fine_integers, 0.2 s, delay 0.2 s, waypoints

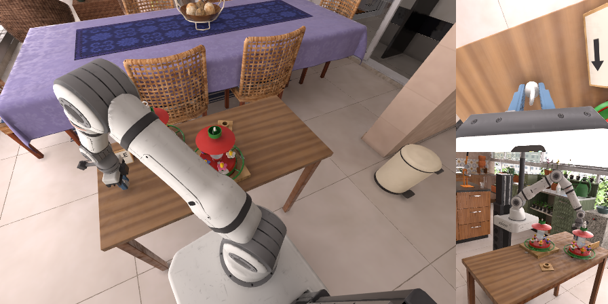R 542 272 31, 0 1 -100, 94 -33 0, 25. Base. Head -31 52. Camera -12 112 740, 53 -32 -79, -51 -86 0
54170,27160,3065,-25592,-18108,-68,2548,0,0,0,-5401,9063

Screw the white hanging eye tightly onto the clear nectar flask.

52128,19698,9058,-23382,-20853,-123,0,62,0,0,-5383,9069
